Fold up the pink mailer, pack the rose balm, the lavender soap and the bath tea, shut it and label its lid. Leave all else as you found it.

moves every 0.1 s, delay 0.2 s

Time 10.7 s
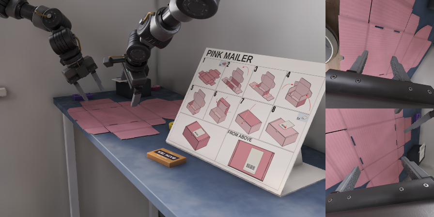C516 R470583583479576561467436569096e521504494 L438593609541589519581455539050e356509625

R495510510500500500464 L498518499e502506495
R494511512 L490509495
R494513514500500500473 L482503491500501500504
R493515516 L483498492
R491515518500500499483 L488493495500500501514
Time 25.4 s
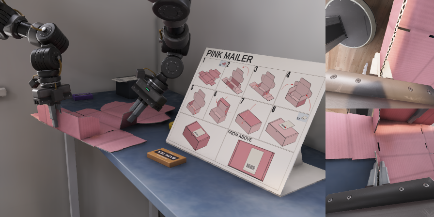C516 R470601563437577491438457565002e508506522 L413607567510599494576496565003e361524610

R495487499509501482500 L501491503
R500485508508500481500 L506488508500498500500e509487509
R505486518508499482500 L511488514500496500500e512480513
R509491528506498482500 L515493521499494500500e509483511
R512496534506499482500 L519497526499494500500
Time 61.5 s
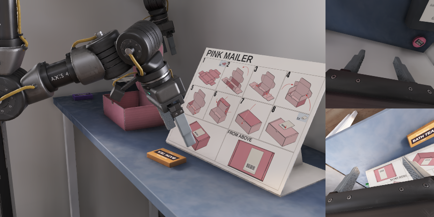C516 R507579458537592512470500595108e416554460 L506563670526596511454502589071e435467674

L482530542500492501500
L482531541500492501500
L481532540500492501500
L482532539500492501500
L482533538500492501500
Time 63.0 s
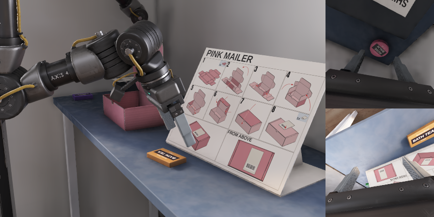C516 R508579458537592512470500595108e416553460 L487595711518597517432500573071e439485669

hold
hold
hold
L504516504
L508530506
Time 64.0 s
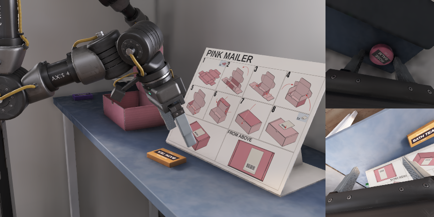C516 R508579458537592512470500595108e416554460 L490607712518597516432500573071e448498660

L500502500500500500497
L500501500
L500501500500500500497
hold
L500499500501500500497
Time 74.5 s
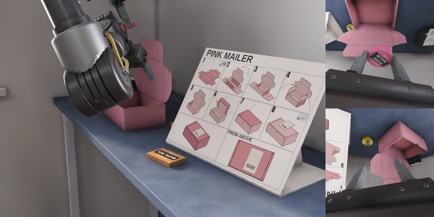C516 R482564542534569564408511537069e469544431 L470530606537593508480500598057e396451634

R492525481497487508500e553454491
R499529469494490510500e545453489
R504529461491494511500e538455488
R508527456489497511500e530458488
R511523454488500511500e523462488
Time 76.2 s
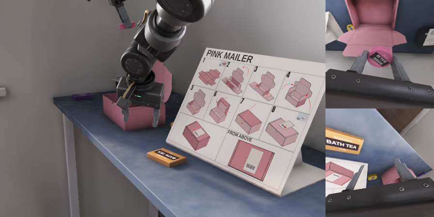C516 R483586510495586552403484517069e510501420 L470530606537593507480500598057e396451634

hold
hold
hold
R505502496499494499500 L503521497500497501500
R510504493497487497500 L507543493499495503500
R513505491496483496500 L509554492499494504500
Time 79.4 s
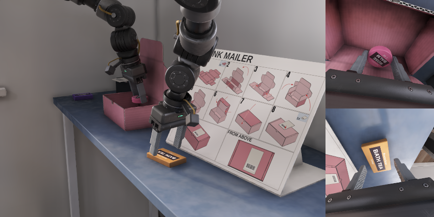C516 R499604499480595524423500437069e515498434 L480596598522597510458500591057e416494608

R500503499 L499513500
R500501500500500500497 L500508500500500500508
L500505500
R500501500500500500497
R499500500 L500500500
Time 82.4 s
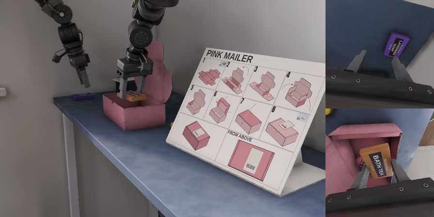C516 R472585580482595525419500441055e498498507 L418593666522597510459500591065e359483643

hold
L501499499
R500502500 L501503500500501500500
R500515501 L506516502500502500500
R501530501 L512529503500502500500
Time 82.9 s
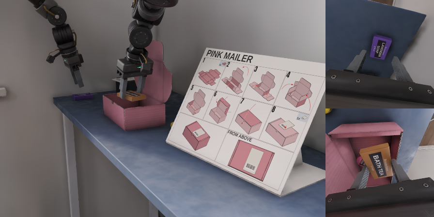C516 R472585580482595525419500441055e498498507 L412594672522597510459500591065e357483644

R503538501 L510530502
R504536501 L505521501500500500497
R501529500 L500513500
R499521499 L498507500
R499514499 L499503500501500500497
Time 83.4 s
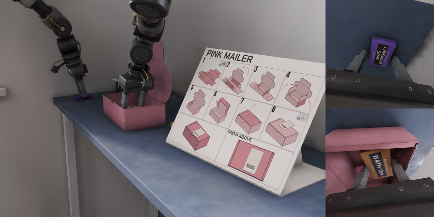C516 R473600581482595525419500441055e492505509 L416606673522597509462500592065e365493639

R501508500500501500508
R501504500 L501501499500500500497
R500502500
L500500500500500500497
R499497500
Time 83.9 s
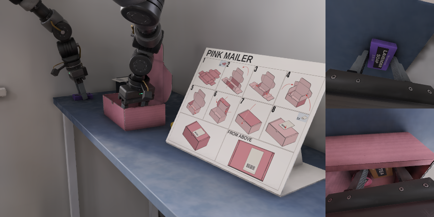C516 R473607580482595525419500442063e488509510 L415608673522597509461500592057e366495638

R500488500 L499499500500500500497
R501479500 L500498500
R501471499 L500496499500500500497
R500466497e519481494 L501491499
R498462495e520479493 L500479500
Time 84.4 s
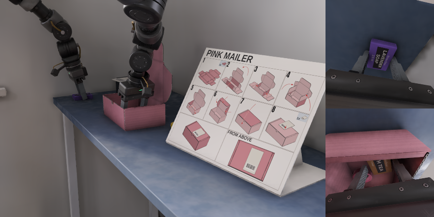C516 R473603581482595525419500442063e490507509 L415608673522597509461500592052e366495638

R498461492500500500497e520480490 L501470499500501500500
R505459485500502501500e525481481 L506475488500508500500
R512460477501504502500e529481473 L514486477500515500500
R518464473501505503497e528483468 L518493471500519500500
R523465475501505503500 L520493471500519500500
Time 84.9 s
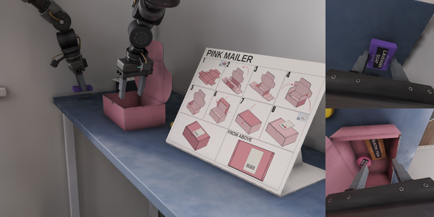C516 R472585578482595526418501442060e502497503 L416599672523597509463500593052e362487642

R529467479500505503497 L519493471500519500500
R533470484500505503500 L518493472500519500500e515492500
R539475488501505503497 L517493472500519500500e515489499
R544482490501505502500 L518492472499519500500
R548491489501505502497 L518492471499519500500
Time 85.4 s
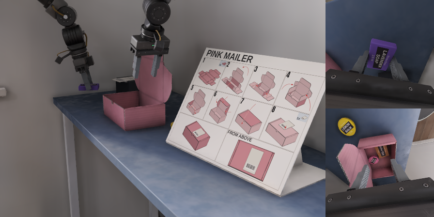C516 R486565565481594529413497451054e514487488 L426594656524597501500500600052e367483642

R545499489501504502500 L519492471500519500500
R528501493501503501497 L518492472500519500500e515499497
R510500497 L518492472500519500500e515499496
R500500500500500500497 L517493472500519500500
R499499501 L518492472500519500500
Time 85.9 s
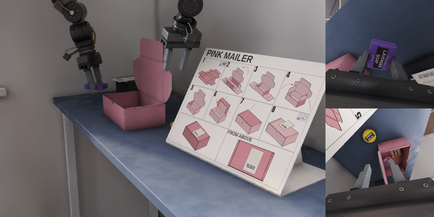C516 R508560560480592532409495458045e519483478 L436590641523597492534500594052e375480641

L517493471500519500500
L518494472500518500500
L518495472500519500500
L518495472500519500500
L517496472500519500500
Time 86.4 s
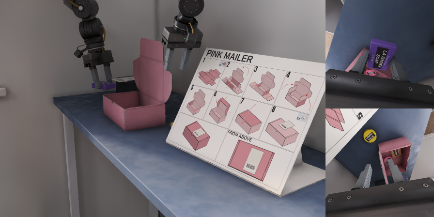C516 R508560560480592532409495458042e519483478 L445587626519597485564500577052e385478638

L518497472500519500500
L518498471500519500500
L518499472500518500500
L518500472500518500500
L517500473500518500500
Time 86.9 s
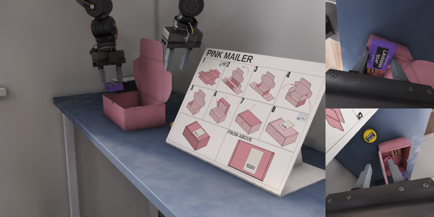C516 R508560560480592532409495458042e519483478 L455585612512597479587500549052e399477630

L510500483500511500500
hold
hold
L499500500500500500500
hold
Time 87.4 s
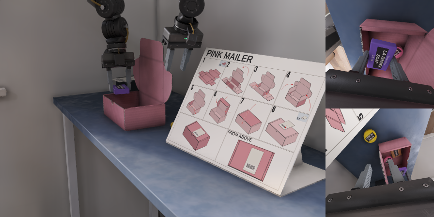C516 R508560560480592532409495458042e519483478 L462585601507597477596500528052e409477623

L500502500
L501515500
L502529500e500531490
L502537501
L501536502
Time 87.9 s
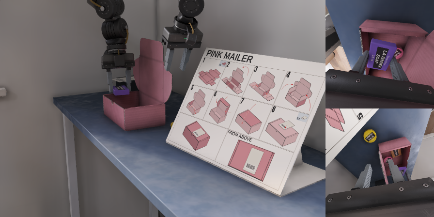C516 R508560560480592532409495458042e519483478 L462588601507597477596500528052e409479622

L501530501
L500522500
L500513500
L500509500500499500507
hold
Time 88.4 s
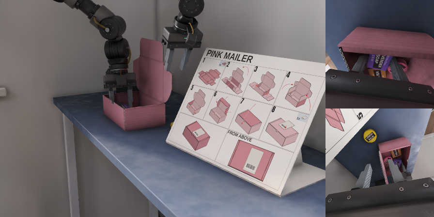C516 R508560560480592532409495458042e519483478 L462604602507597477596500528052e411494614

L499502500500500500500
hold
L500498500
L500488500
L500478500
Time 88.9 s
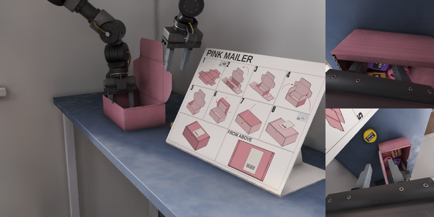C516 R508560560480592532409495458042e519483478 L462607602507597477596500528059e411496612

L499471500
L497466501
L495463502
L494460503500500500497e491467519
L492460512498498500500
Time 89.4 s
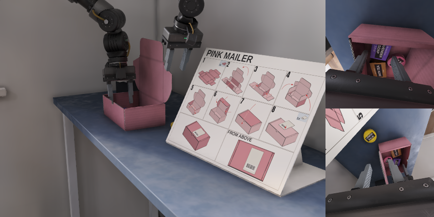C516 R508560560480592532409495458042e519483478 L462596602507597477596500528059e409488619

L491461522496497500500
L492462528495496500500
L496464530496496499497
L503467532496496499500
L511469533496496500497
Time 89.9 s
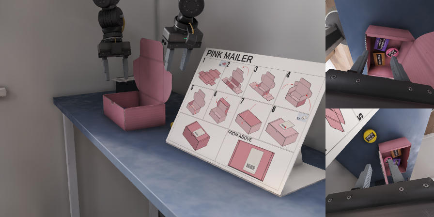C516 R508560560480592532409495458042e519483478 L458575610509596474595500532056e401472630

L518475535496496500500
L522482537497496500497
L521492536497496500500
L521499535497496499497e532515473
L515501527498497499500e525516476
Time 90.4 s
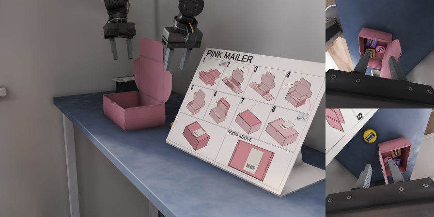C516 R508560560480592532409495458042e519483478 L464560628512594468592502539047e402466630

L507499513499499499497
L501500503
hold
R499500500500500500493 L499500500501500500494
R497506501500501499500 L500506497501499500500
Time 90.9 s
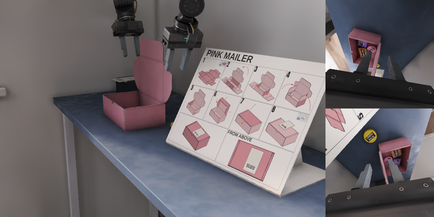C516 R508560560480592532409495458042e519483478 L470560639514592465590503543041e412471621

R494514503501503497488 L500514493501498498496
R490520504502505496500 L499521490501497497500
R489520505502505496494 L499521491501496497493
R491516504501504497500 L500516492501497498500
R496509502501502498500 L500508496
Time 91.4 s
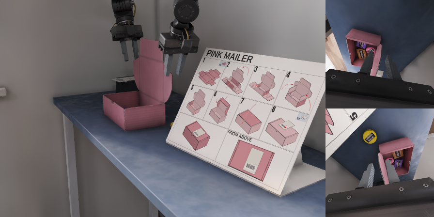C516 R506565561484593534408499461030e518487478 L470565637517593466589500545031e409473623

R500504501 L501504498
hold
hold
R500500500500500500476 L499499500500499500476
R499500500
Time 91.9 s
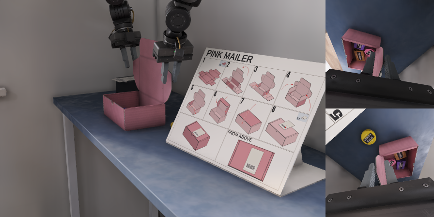C516 R504570563488593536406502465024e516490479 L470570634519593468588498547024e407476624

L499499500500500500500
L500500500
hold
R499500499502504500500 L499501498498496498500
R496500499507510501500 L496501496495490495500
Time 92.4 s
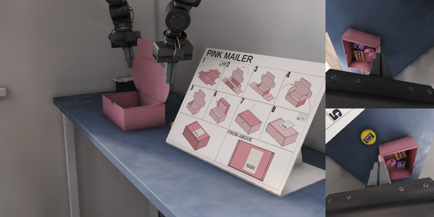C516 R503570563488593536406502465002e516491479 L470570634519593468588498548002e407475625

R493500499511514502500 L493501495492486493500
R491500500513515502500e501516469 L493501494490485492500
R492499500513515502500e499517471 L494501494490485492500
R492499501513515503500e496520472 L495500494489485492500
R492499501513516503500e493521475 L496500494490484492500
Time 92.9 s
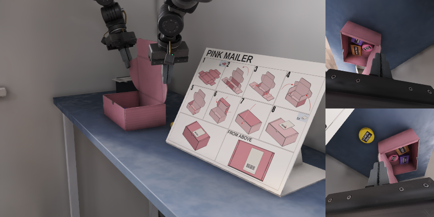C516 R501570562495588547402505481002e517495470 L468570633532588465578496562002e394478633

R492499501512516502500 L496500493492483493500
R491500502510516500500 L495500493494483493500
R491500502508517500500 L495500493495482493500
R491499503507518499500 L496500492496482494500
R491499504507518499500 L497500492497482494500
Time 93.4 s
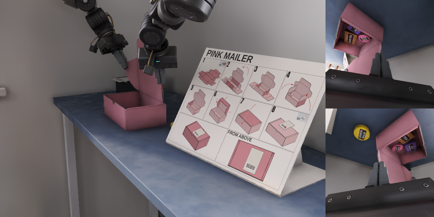C516 R498570562508579561400505508002e514505460 L466570630551579467559496580002e374486640

R491500504507518499500 L497501491497482494500
R491500504507517499500e487518506 L497501490496482494500
R490500504507517499500e489513510 L498501490496482493500
R490500505507517499500e492507516 L498500490497483493500
R490500505507517499500e496498524 L498501490497483494500e488514495
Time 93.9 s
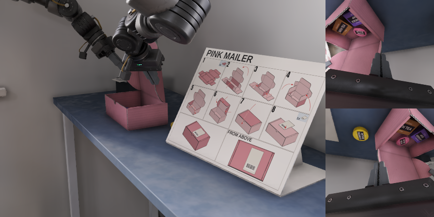C516 R493571564534572560410507543002e507515463 L464570626567573487526493596002e360494640

R491500506507517499500e500490533 L498501490497483494500e491515494
R492501506507517499500e499487538 L499501489497483494500e493518492
R493501506507517499500e495489539 L499501490497483494500e495520490
R493500507506517499500e490494535 L500501490497483494500e498520489
R493501508506517499500e486499533 L501501489497483494500e502522487
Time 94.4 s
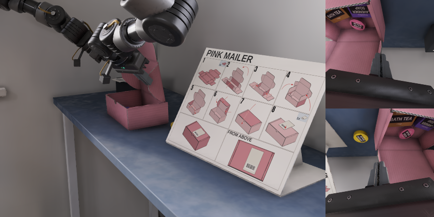C516 R488571565556566551429506571002e502517477 L463571621575566510492494600002e354502637

R492502508506517498500e482502530 L501502488498483494500e505524485
R492503508506517498500e480504528 L501503488498483495500e508524483
R489507504506515498500 L497508488498485495500e507524482
R486514499506511497500 L492514488499489494500e504524482
R484521494505503494500 L485521491502497494500e496519485
